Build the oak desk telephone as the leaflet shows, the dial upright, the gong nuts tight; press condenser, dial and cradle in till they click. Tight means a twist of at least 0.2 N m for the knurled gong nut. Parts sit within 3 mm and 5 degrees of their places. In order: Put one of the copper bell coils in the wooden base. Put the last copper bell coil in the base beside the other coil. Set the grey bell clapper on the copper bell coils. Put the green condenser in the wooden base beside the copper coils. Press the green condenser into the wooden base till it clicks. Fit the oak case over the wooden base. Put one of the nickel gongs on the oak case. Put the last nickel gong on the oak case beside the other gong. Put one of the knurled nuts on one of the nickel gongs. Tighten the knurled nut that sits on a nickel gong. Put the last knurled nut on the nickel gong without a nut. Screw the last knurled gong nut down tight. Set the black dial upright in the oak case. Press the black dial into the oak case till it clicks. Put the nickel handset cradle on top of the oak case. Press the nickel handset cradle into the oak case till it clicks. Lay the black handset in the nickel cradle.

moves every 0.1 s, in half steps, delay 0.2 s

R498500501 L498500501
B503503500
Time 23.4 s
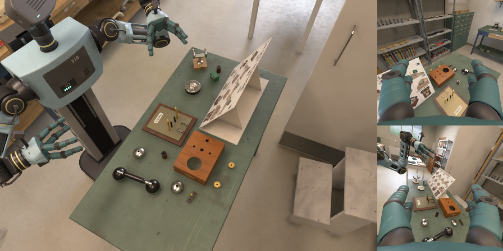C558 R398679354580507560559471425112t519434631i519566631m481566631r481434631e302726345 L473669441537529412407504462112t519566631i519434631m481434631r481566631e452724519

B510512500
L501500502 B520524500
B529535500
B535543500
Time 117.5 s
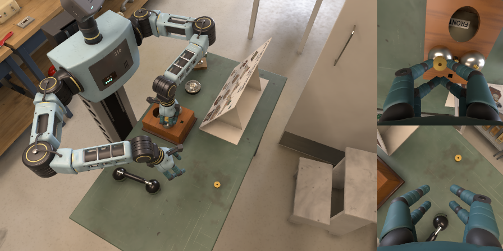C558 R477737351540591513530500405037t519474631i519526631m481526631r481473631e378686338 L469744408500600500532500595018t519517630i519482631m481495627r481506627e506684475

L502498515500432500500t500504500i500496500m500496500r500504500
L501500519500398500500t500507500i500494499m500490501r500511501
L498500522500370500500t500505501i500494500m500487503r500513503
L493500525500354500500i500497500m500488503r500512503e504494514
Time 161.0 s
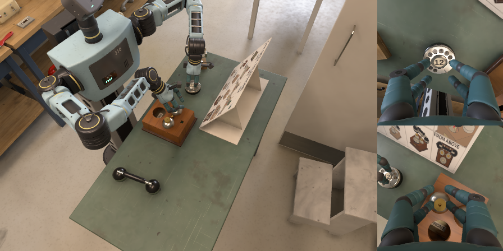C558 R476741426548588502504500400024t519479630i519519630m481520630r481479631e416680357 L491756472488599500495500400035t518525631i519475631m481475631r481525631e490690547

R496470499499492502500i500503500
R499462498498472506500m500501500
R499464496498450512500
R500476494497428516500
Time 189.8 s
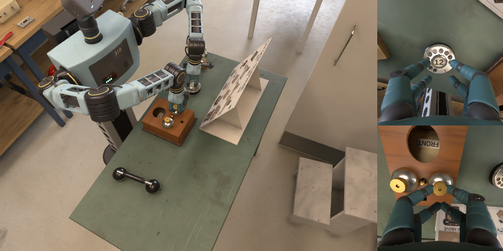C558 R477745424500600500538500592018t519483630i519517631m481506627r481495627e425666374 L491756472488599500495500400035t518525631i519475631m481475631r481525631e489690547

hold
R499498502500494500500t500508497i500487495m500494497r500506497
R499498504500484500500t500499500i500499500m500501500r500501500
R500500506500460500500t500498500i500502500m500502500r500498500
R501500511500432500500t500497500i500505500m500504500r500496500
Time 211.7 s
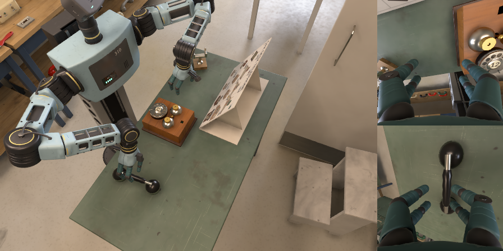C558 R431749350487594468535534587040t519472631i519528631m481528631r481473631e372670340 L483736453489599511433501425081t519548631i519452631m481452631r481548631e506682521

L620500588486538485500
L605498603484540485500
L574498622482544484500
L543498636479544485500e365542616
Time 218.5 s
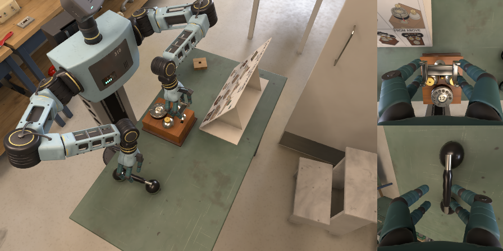C558 R431749350487594468535534587040t519472631i519528631m481528631r481473631e372670340 L480730412522597489453501412066t519541631i519458631m481459631r481541631e506671485

hold
hold
hold
hold
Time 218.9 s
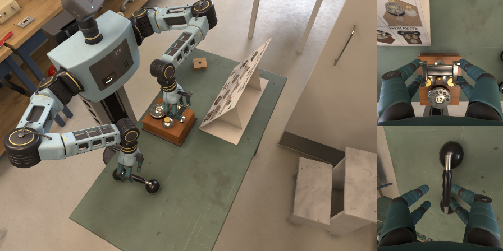C558 R431749350487594468535534587040t519472631i519528631m481528631r481473631e372670340 L480731411522597488453500412066t519541631i519458631m481459631r481541631e506671484

hold
hold
L501498504
L501498504500498500500
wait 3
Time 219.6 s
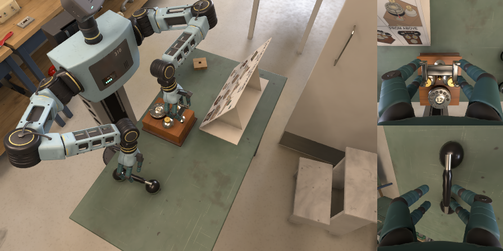C558 R431749350487594468535534587040t519472631i519528631m481528631r481473631e372670340 L480731411522597489454500411066t519541631i519458631m481459631r481541631e506671484

L501508504
L501516504
L500522506
L499522504
L499522504
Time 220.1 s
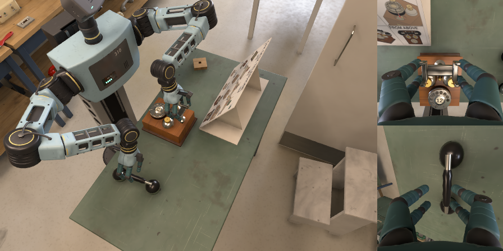C558 R431749350487594468535534587040t519472631i519528631m481528631r481473631e372670340 L480733412522597489454500411066t519541631i519458631m481459631r481541631e506672484

L499520502
L499516504
L499508504
hold
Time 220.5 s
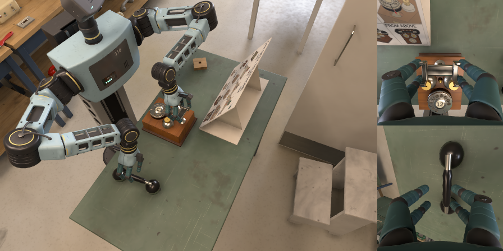C558 R431749350487594468535534587040t519472631i519528631m481528631r481473631e372670340 L480736412522597488454500411066t519541631i519459631m481459631r481541631e507674484

hold
Lt500492500i500514499m500514499r500487499
Lt500500501i500499500m500499500r500499500
Lt500502500i500498500m500498500r500502500
L501500502t500504500i500496500m500496500r500504500
L507494498t500504499i500496500m500496500r500504500
L515488492t500503500m500497500
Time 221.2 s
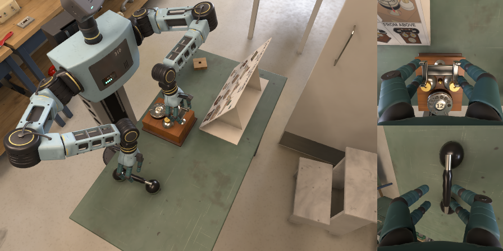C558 R431749350487594468535534587040t519472631i519528631m481528631r481473631e372670340 L480737412522597489454500411070t519543632i519457631m481457631r481543631e507674484

L520484489
L520484489
L512488493
L507492496
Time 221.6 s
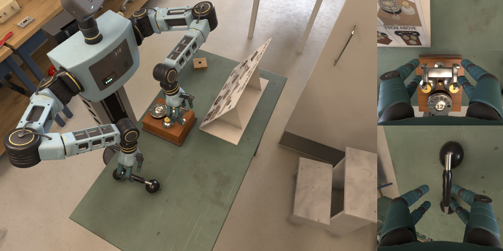C558 R431749350487594468535534587040t519472631i519528631m481528631r481473631e372670340 L482736411521597489454500411077t519547631i519454631m481454631r481546631e507674484

hold
hold
hold
R499512502e507512498 L499500502500502500500t500495500i500506500m500505500r500494500
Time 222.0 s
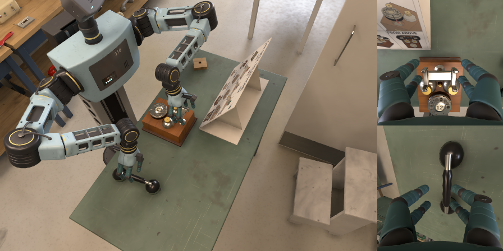C558 R431749350487594468535534587040t519472631i519528631m481528631r481473631e372670340 L484734410521597489454500411078t519547631i519453631m481454631r481546631e507674484

R501524502e510526495 Lt500489500i500512500m500511500r500488500
R501542502500502500500e511536491 Lt500489500i500512500m500511500
R501554502e515536492 Lt500489500i500512500m500506500r500488500
R499552502e518524497 Lt500500499i500502500m500503500r500496500
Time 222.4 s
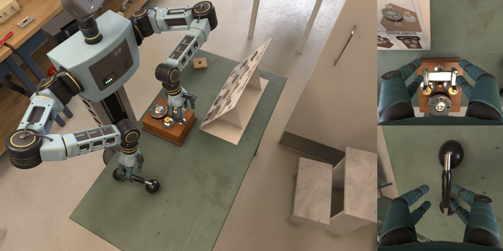C558 R431751350487594468535534587040t519472631i519528631m481528631r481473631e372672339 L484734410521597489453500412064t519540631i519460631m481459631r481540631e507674484

R499544502e515518498 Lt500500499i500504499m500508499r500492499
R499526502
Lt500499500
Lt500494500i500507499m500513499r500488499
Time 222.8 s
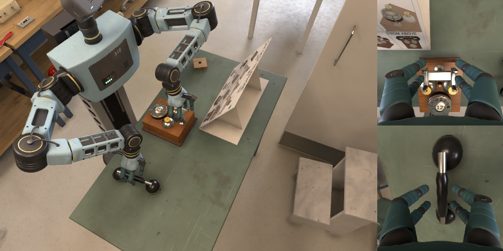C558 R431759350487594469535534587040t519472631i519528631m481528631r481473631e374676338 L484734410521597489453500412053t519536631i519467631m481460631r481538631e507674484

Lt500492500i500508499m500513499r500488499
Lt500491500i500510499m500514499r500487499
L499504502t500493499i500508499m500514498r500486498
L499514502t500502500i500495501m500504500r500497500
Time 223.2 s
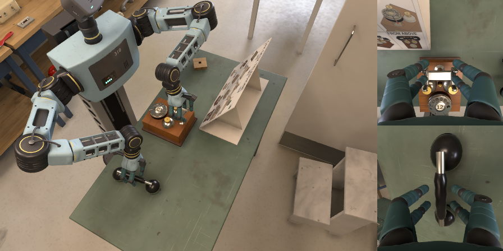C558 R431760350487594468535534587040t519472631i519528631m481528631r481473631e375677338 L484734410521597489453500412040t519529631i519474630m481466630r481533631e507673484

L499526502m500505501
L499534502t500505501
L499540502i500496501m500506501r500496501
L499542502m500507500
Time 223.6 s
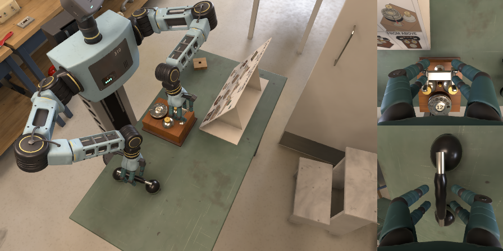C558 R431760350487594468535534587040t519472631i519528631m481528631r481473631e375677338 L484734410521597488453500412041t519529630i519472630m481466631r481533630e507674484

L502502499t500501500i500498500m500507501
hold
Lm500508502r500496502
Lm500509501
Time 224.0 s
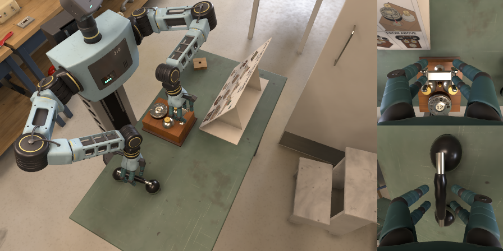C558 R431760350487594469535534587040t519472631i519528631m481528631r481473631e375677338 L484734409520597489453500412046t519531631i519469631m481466631r481532631e507674483

hold
L502504501
Lm500510499
L500502500m500510499
L499500502r500495499
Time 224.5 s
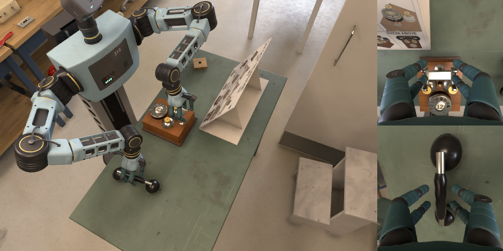C558 R431760350487594468535534587040t519472631i519528631m481528631r481473631e375677338 L484734410521597489453500412046t519531631i519469631m481466632r481533632e507674484

L499498502m500511498
Rt500504500i500496500m500496500r500504500
Rt500512500i500488500m500488500r500512500 L499500502m500511498r500494499
Rt500512500i500488500m500488500r500512500
Rt500507499i500492499m500493499r500507499 L499490502498498499500m500511497r500493498
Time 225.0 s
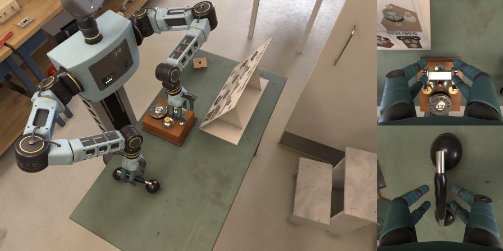C558 R431760350487594469535534587039t519473631i519528631m481527631r481473631e375677338 L484734410521597489453500412046t519531631i519469631m481467632r481533632e507674484

Rt500514494i500478490m500477490r500522490 L501476504r500492498
Rt500528483i500458472m500457471r500542471 L511454520497498497500m500511497
Rt500537473i500449454m500449453r500551453 L524434545498500493500m500506498r500495499
Rt500536475i500450455m500450454r500549455 L542430575497500491500m500495501r500502500
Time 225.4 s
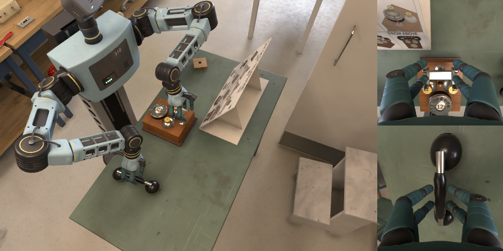C558 R431760350487594469535534587022t519481631i519520631m481520631r481481631e375677338 L484732410521597488454500411046t519531631i519469631m481473630r481529631e507673485

Rt500534477m500450455r500548456 L559430597495500488500m500492502r500504501
Rr500548457 L568436608493500488500r500504501
Rt500534478 L570438613494500486500
R498490501 L572440616494500486500e476510643
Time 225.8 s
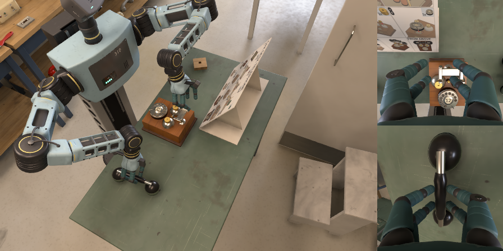C558 R431760350487594469535534587020t519483629i519519630m481519631r481483630e374677338 L490723419525596486454500411046t519531631i519469631m481473630r481529630e507670496

R499472502 L570440615496500486500r500501500
R503440505500496500500 L564446607495500488500
R507408511500492500500 L557454596495500488500
R515382525500484500500 L543476573497500491500
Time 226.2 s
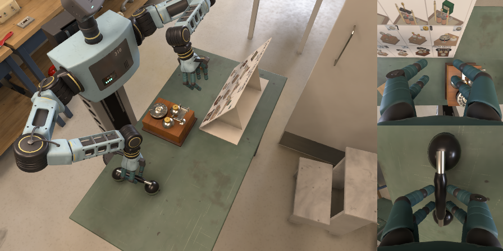C558 R431759350487594469535534587020t519483629i519519630m481519631r481483630e374676338 L501713436532593482453499412046t519531631i519469631m481469631r481531631e505672519

R526370539502476501500 L527500550
R542374556502464499500e521442519 L513512525
R554384571504452499500
R563402584504442499500t499533479m500450454
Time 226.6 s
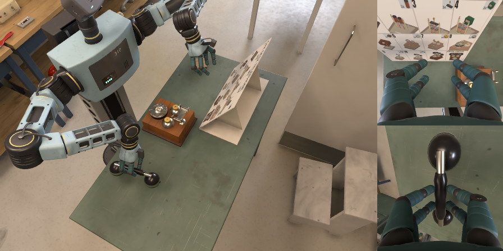C558 R433743353489594468529533590020t519483629i519519630m481519631r481483630e372671339 L509708449537591479453499412046t519531631i519469631m481469631r481531631e499677533

R569416592506436500500
R573434599506434500500
R574448600506432500500
R574460600508432500500
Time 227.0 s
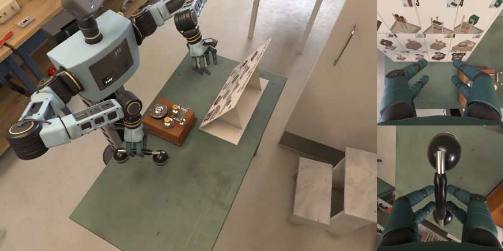C558 R443726365499595469503531595020t518483629i519519630m481519631r481483630e379663343 L510709450537591480453500412046t519531631i519469631m481469631r481531631e498678535

R574468600508430502500e577484536
R574472600508430502500e578486540 L498498501
R576476600506430502500e577488544
R576476600506432502500
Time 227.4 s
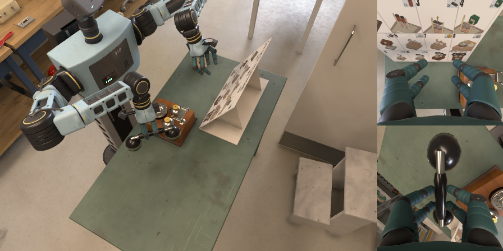C558 R455719380508596474469527591020t518483629i519519630m481519631r481483630e390659348 L510709450537591480453500412046t519531631i519469631m481469631r481531631e498678535

R576478600506432502500
R574488600508432502500
R573502597508432502500
R561530581506444502500
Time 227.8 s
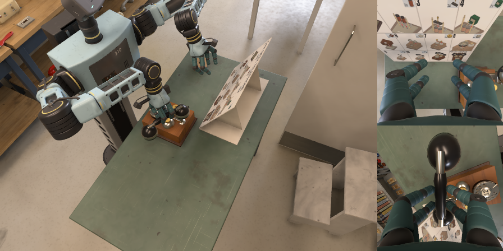C558 R467716395514597481437524574020t518483629i519519630m481519631r481483630e402657355 L510709450537591480453500412046t519531631i519469631m481469631r481531631e498678535

R544558561504458501500
R526566537502474501500
R511560520
R504540507t501533480i500450454m500450453r500547458
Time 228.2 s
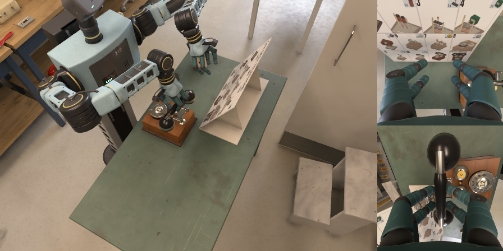C558 R479720410517598489415520549020t518483629i519519630m481519631r481483630e415662363 L510709450537591480453500412046t519531631i519469631m481469631r481531631e498678535

R499520504
hold
hold
hold
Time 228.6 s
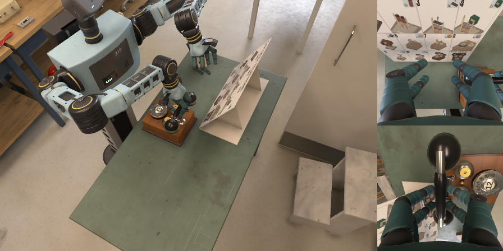C558 R480727411517598490413520546020t519483629i519519630m481519631r481483630e416665363 L510709450537591480453500412046t519531631i519469631m481469631r481531631e498678535

hold
hold
hold
L495498496
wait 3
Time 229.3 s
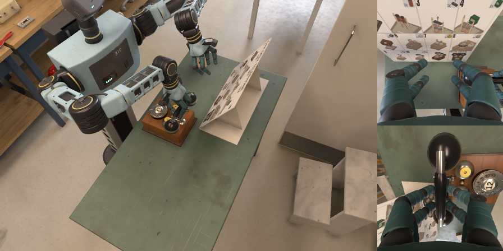C558 R480727412517598490414520546020t519483629i519519630m481519631r481483630e416665363 L510709450537591480453500412046t519531631i519469631m481469631r481531631e498678535

hold
R496502501499498498500t499532481i500450453
R494508500497498495500
R492516500496498493500
R492520500
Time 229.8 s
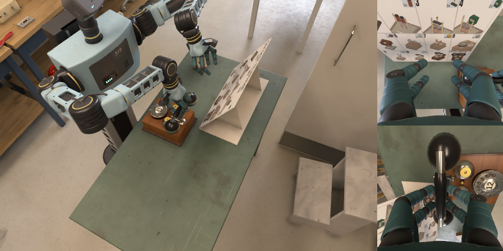C558 R480728412518598490413521545020t518483629i519519630m481519631r481483630e416665363 L510709450537591480453500412046t519531631i519469631m481469631r481531631e499677534

R494522498
R494522498
R496520499
R496520499
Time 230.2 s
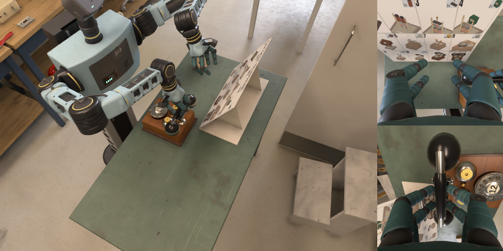C558 R480731411521597488414524545020t518483629i519519630m481519631r481483630e416665363 L510709450537591480453500412046t519531631i519469631m481469631r481531631e499677534

R496514499
hold
hold
hold
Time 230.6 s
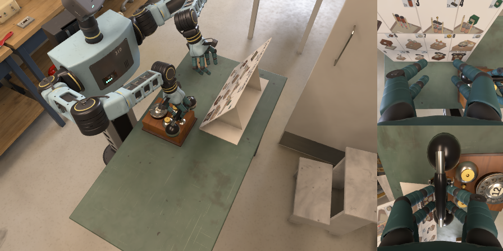C558 R480734412521597488414524545020t518483629i519519630m481519631r481483630e417667362 L510709450537591480453500412046t519531631i519469631m481469631r481531631e499677534

hold
hold
Rt501532482m500450452r500547459
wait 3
R497500497t500519492i500465479m500465479r500532482
Rt500502500i500496499m500496499r500503499
Rt500498500i500502500m500502500r500498500
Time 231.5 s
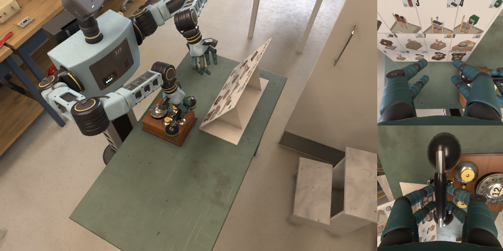C558 R480734412521597488414524545020t519483629i519519630m481519631r481483630e417667362 L510709450537591480453500412046t519531631i519469631m481469631r481531631e499677534

R496496499t500497500i500502500m500502500r500497500
R496486499r500499500
R495470496
R490444491498496501500
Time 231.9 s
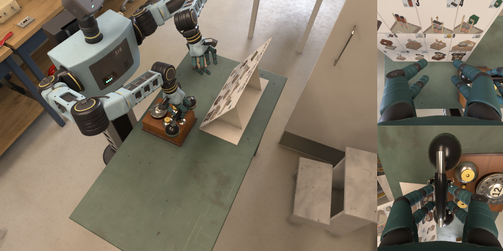C558 R480734412521597489414524545025t519480629i519522631m481522631r481480630e417667362 L510709450537591480453500412046t519531631i519469631m481469631r481531631e499677534

R481422480496488505500
R466408461491476510500t500501500
R451406441487466515500t500499500i500501500m500502500r500498500
R437420425481454521500t500498501i500502500r500497501
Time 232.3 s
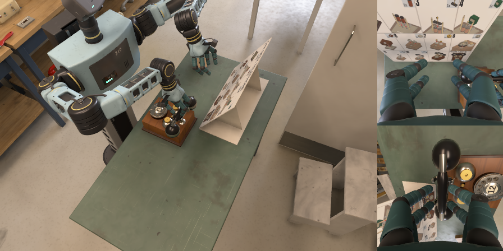C558 R478726410520597488412523542027t519479629i519522631m481522631r481480630e413663361 L510709450537591480453499412046t519531631i519469631m481469631r481531631e499677534

R428434414476446524500t500497501r500496501
R422450406472440525500t500497501
R417460400468436524500t500498501e424482461
R415468399465436521500
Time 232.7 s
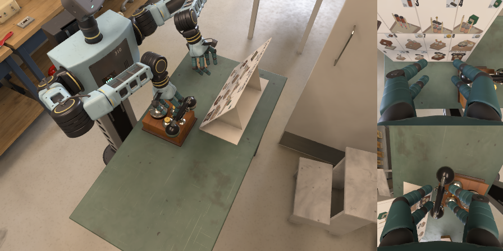C558 R469713398514597482403517517030t519477630i519524631m481524631r481477631e404659355 L510709450537591480453499412046t519531631i519469631m481469631r481531631e499677534

R417472402464436516500
R424480412467442513500
R435488424472450510500
R453504446479464506500
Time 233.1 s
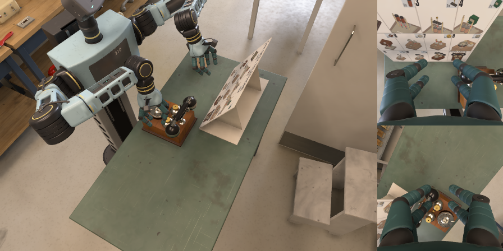C558 R457708382513594469402507480032t519476631i519524631m481524631r481476631e390658348 L510709450537591480453499412046t519531631i519469631m481469631r481531631e499677534

R470514468486478504500
R485516487 L498500501
hold
hold
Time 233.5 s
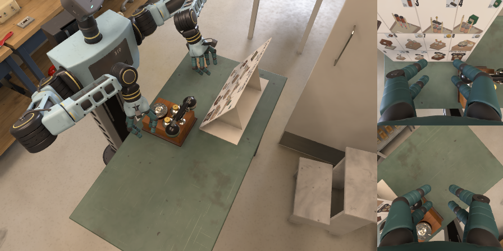C558 R450708374517591463407501462032t519476631i519524631m481524631r481476631e383659345 L510709450537591480453500412046t519531631i519469631m481469631r481531631e499677534

hold
hold
hold
hold
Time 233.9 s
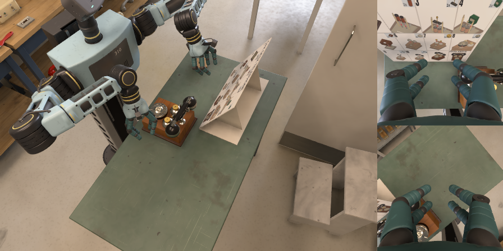C558 R450709374517591461408500461032t519476631i519524631m481524631r481476631e382660345 L510709450537591480453500412046t519531631i519469631m481469631r481531631e499677534

hold
hold
hold
hold
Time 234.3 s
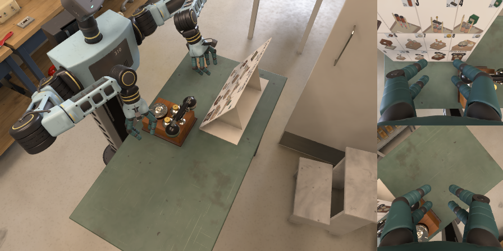C558 R450709373516591461408500461032t519476631i519524631m481524631r481476631e382660345 L510709450537591480453500412046t519531631i519469631m481469631r481531631e499677534

hold
hold
hold
hold
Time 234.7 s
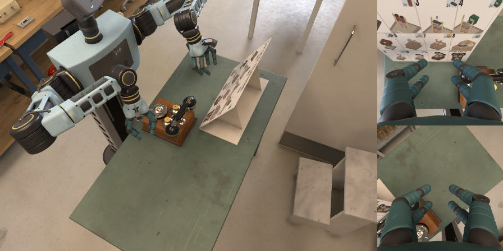C558 R450709373516591461408500461032t519476631i519524631m481524631r481476631e382660345 L510709450537591480453500412046t519531631i519469631m481469631r481531631e499677534

done
